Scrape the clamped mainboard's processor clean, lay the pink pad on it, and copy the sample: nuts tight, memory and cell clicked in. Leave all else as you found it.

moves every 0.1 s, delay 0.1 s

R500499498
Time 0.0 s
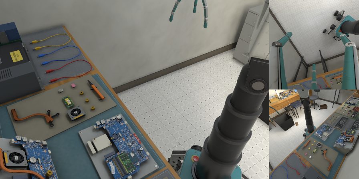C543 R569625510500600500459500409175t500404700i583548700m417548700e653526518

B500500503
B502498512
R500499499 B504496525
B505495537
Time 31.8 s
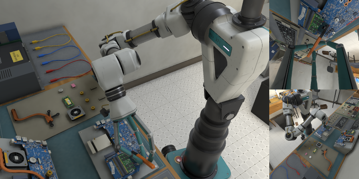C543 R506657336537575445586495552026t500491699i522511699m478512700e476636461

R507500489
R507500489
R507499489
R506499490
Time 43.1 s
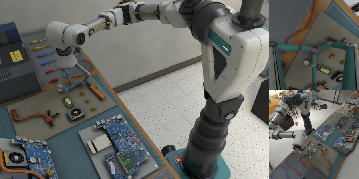C543 R429679440500600500558500418017t500485667i513508667m487507667e492615507

Rt500500501i500499500m501500500
Rt500501499i497498498m503499498
Rt500502498i496498497m504498497
Rt500504497i494498497m505498497
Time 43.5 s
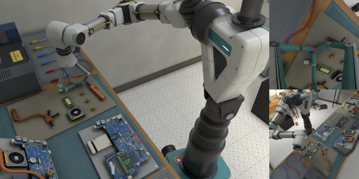C543 R429679440500600500558500418014t500487668i512507667m488506667e492615507

Ri495498498m505498498
R501498499
Rt500501500
R501496499
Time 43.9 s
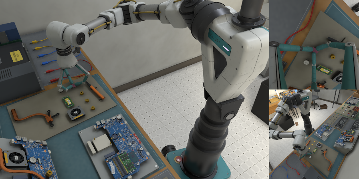C543 R429679440500600500558500418012t500490665i512506667m488506667e492615507

R501490499
R501482499
R502476499
R505472496
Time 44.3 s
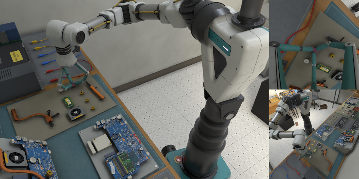C543 R429677440500600500558500418012t500490666i512506667m489505667e491615507

R511470486
R520470475500501500500
R531478459e489498488
R540486447500502500500e485497483
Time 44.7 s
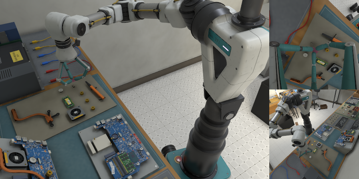C543 R431668437500600500557500418012t500489666i512506667m489505667e490613506

R546494439e482498479
R548497436500502500500e479495475
R549499435e477495470
R550499435500502499500e475493466
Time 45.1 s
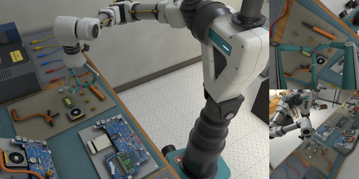C543 R445665419500600500556500417012t500489666i512506667m489505667e484612499

R551499435500502499500e473493459
R550499435e473490456
R550499435499502500500e474491451
R550499435e476494445
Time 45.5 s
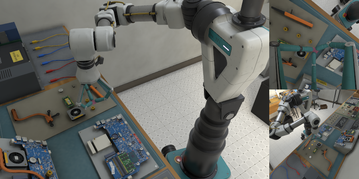C543 R461665397500600501554501416012t500489666i512506667m489505667e474609485

R550499435499502500500e477489441
R549499435e480490436
R549498435500502500500e483491432
R549499436500502499500
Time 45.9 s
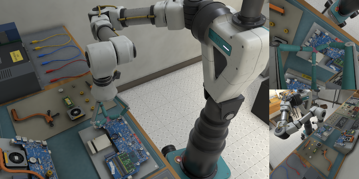C543 R477665376499600500552500415012t500489666i512506667m489505667e466606465

R548502438
R544505443
R533511458499501500500
R521516474
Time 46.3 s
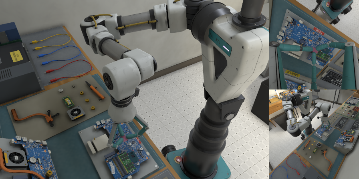C543 R492666355500600501551501414012t500489666i512506667m489505667e463606440

R510514488
hold
R502503499
hold
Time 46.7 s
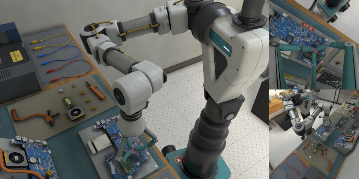C543 R497670349500600500550500413012t500489666i512506667m489505667e465609433

hold
hold
hold
R501507499500499500500
R500513499500497500500
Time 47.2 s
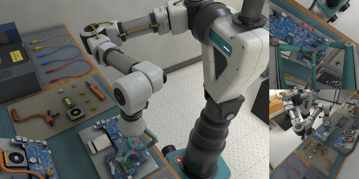C543 R497670349500600500550500414012t500489666i512506667m489505667e465609434

R500516499
R500512499
R501507499
hold
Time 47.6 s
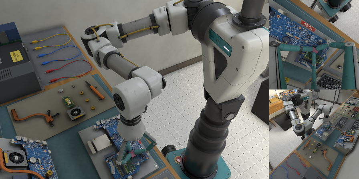C543 R497675349500600500552500415012t500489666i512506667m489505667e465612434

hold
Ri496499499m504499499
Rt500501500i499500500m501500500
Rt500499500i501500500m499500500
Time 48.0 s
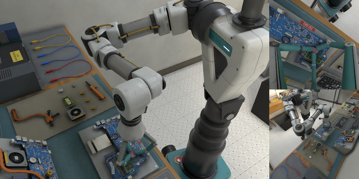C543 R497675348500600499552500415012t500489666i512506667m489505667e465612434

Rt500498500i501501500m499501500
Rt500497500i502501500m498501501
Rt500497500i502502500m497502501
Rt500494500i505503499m494504501
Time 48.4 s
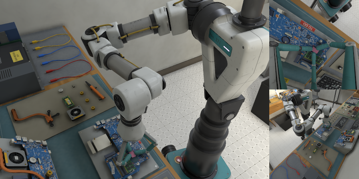C543 R497676348500600500552500415014t500488666i513507668m488505666e465612434

Rt500493501i506504500m491506502
Rt500494501i504503500m491506502
Rm493506502
Rm495505502
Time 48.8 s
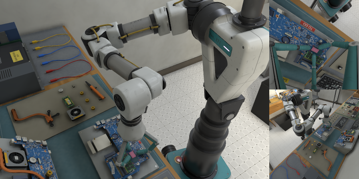C543 R497675349500600499552499415029t500480667i519511667m481510666e465612434

Rm496504502
R501499499m497502503
R501493499
R501485499m498501503
R502472498m500500502
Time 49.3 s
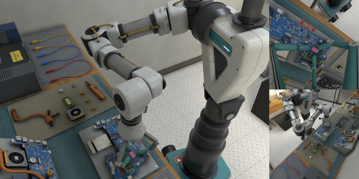C543 R497675349500600499552499415032t500479667i519511667m478513668e465612434

R503462498m503498499e494469495
R503462498m504497498e493460496
R502469498e494463499
R502481499e497478500
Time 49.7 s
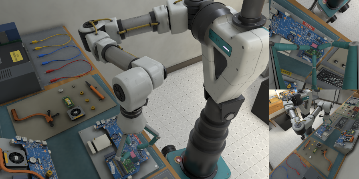C543 R497665348500600499552500415031t500479667i519511667m480512668e463604433

R502490499e499491500
hold
R501497499
hold
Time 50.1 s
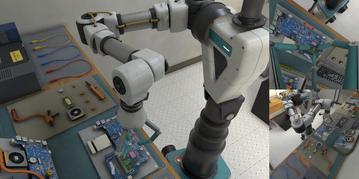C543 R498660348500600500552500415030t500479667i519511667m481511667e463598432

hold
hold
Rt500499501i500500501m500500501
Rt500490510i507504510m493504510
Rt500467526i526515526m474515526
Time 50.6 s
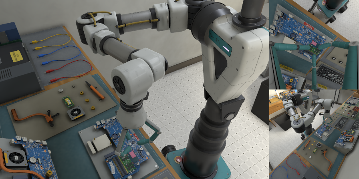C543 R497660348500600500552500415031t500478668i519511668m481511668e463598432

Rt500443530i549528530m451528530
Rt500443520i554531520m446531520
Rt500466507
Rt500482500i516509500m484509500
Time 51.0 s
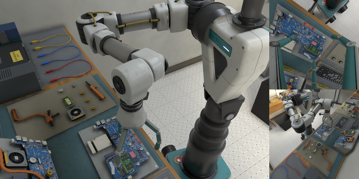C543 R497660348500600500552500415160t500415700i575543700m425543700e463598432

hold
hold
R491500509500494500500t500503500i498499500m502499500
R479500519500488500500t500509500i493496500m507496500
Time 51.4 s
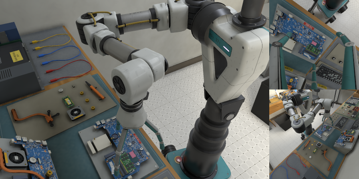C543 R497660348500600500553500415175t500404700i583548700m417548700e463598432

R463499532500480500500t500511500i490495500m510495500
R452499542500473501500t500511499i491495499m509495499
R444499549501469501500t500511499i491495499m509495499
R441499552501467501500t500511500i491495500m509494500
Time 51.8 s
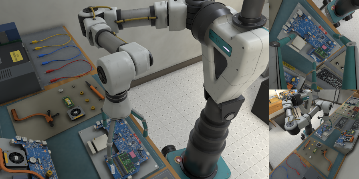C543 R485660358500600499571499429153t500418699i572542700m428542700e462598444

R440499553501466500500t500513500i490494500m511494500
R440499553500466500500t500513500i489494500m511494500
R439499553500466501500t500512500i490494500m510494500
R439498552500466501500t500513500i490494500m511494500
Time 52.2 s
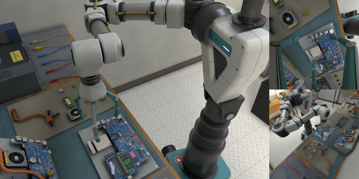C543 R465660376501600500592499461122t500434699i559534699m441534699e465597465

R441498551501466501500t500513500i489494500m511494500e515494543
R446500548501468501500t500512500i490494500m511494500e514494536
R459505536501476501500t500511500i490494500m510494500
R474510523500484501500t500505500i490494500m509494500
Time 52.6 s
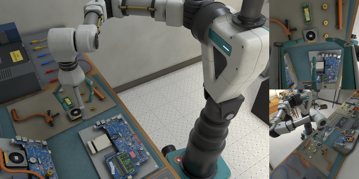C543 R445660393501600500600499497091t500450699i546527699m455527699e469595480

R487510511t500504500i496498500m504497500
Rt500502500i496498500m503498500
R499502501t500508499i492495499m508495499
Rt500501500i498499500m501499500
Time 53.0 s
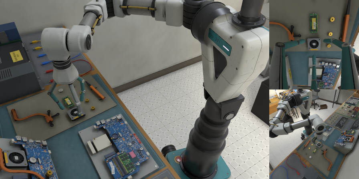C543 R440663397500600500600500507077t500456699i539523699m461522699e471596483

hold
hold
hold
hold
R502508499501499500500
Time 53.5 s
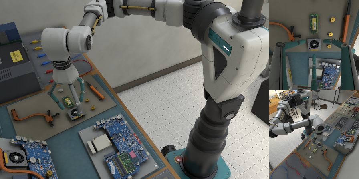C543 R440664397500600500600500507074t500456699i538522699m462521699e471596484

R502517499
R502521499
R501518499
R501510499
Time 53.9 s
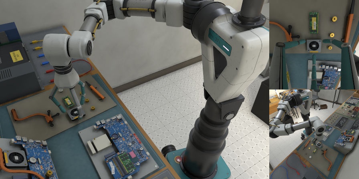C543 R440669397500600500600500508074t500456699i538522699m462521699e471598483

hold
hold
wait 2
Rt500505500i496497500m504498500
hold
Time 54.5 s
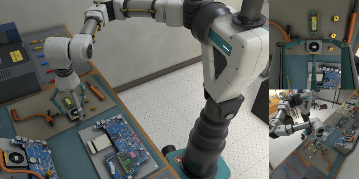C543 R440671397500600501600500508074t500456699i538522699m462521699e471600483

Rt500505500i496498500m504498500
R501499500t500500501i496498500m504498500
Ri500499500m504498500
Ri501500500m504498500
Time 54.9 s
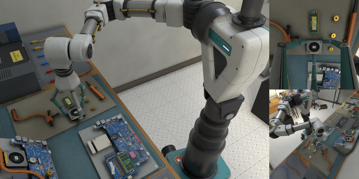C543 R440671397500600500600500508066t500460700i534520700m466519699e471600483

Rt500505499i496498500
Rt500511498i487493498m511494498
Rt500517496i479488495m518490495
Rt500517496i478486494m521488494
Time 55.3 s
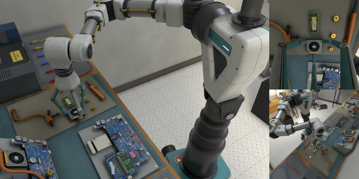C543 R440671397500600500600500508062t500462700i533520700m469518699e471600483

R502494499
R502484499500501500500i479485494
R506475493500507500500
R513471485500519500500m519489495
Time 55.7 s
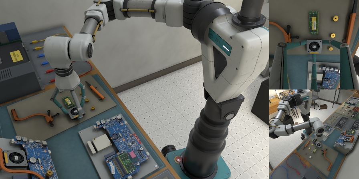C543 R440670397500600500600500508059t500463699i532520699m471517699e471599483

R523476474500533500500e492491485
R531484464500546500500e490495477
R536492458500555500500e489500471
R539497455500559500500e488503465
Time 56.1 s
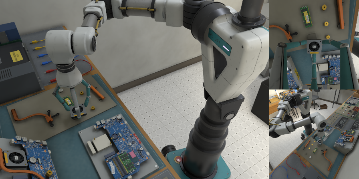C543 R446662390500600500597500477059t500463699i532520699m471517699e469596479

R540498454500561500500
R540499454500562500500
R539499455500561500500
R538499457500558500500i479484494m519490495
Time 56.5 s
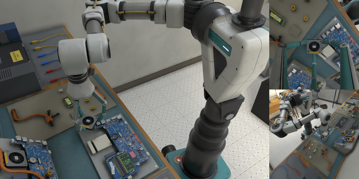C543 R458661376500600500561500421059t500463699i532520699m471517699e465597466

R532502464499548500500
R523507475499534500500
R513509486499520500500
R506507493
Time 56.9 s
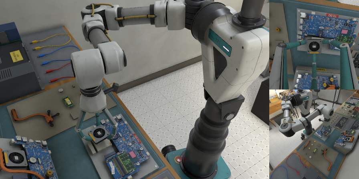C543 R469662363500600500509500400059t500463699i533520699m471517699e463600454

R503503497
R502501499
R502500500500501500500
hold
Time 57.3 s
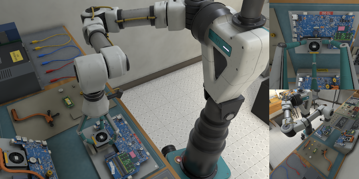C543 R470664362500600500501500400059t500463699i533520699m471517699e463601452

hold
hold
R501505500500500499500
R501510500499500499500
